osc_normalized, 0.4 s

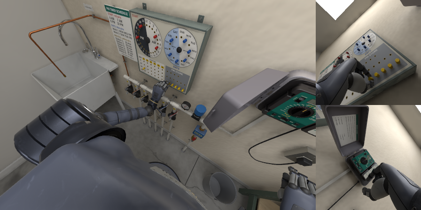R 384 -310 1084, 94 -13 -32, 35 31 88, 11, tips 15 28 125, 16 64 125, 6 44 75, -10 40 66, -21 39 60. L 571 293 1013, 100 -2 0, 0 0 -100, 2, tips 15 -34 125, 16 -59 126, 7 -43 74, -10 -40 66, -22 -39 60. Base. Head 36 55. Camera 108 42 1516, 46 34 -82, 59 -81 0

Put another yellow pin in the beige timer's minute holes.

[0.000, 0.000, 0.000, 0.000, 0.000, 0.000, 0.78, 0.000, 0.000, 0.000, 0.000, 0.000, 0.000, 0.000, 0.000, 0.000, 0.000, 0.000, 0.000, 0.000, 0.000, 0.000, -0.067, 0.000, 0.000, 0.000, 0.000, 0.000, 0.99, 0.006, -0.055, -0.023, 0.012, 0.068, -0.030, 0.000, 0.000, -0.019, 0.000, 0.000, -0.019, 0.006, -0.007, -0.022, 0.000, 0.000, 0.000, 0.000, 0.000]
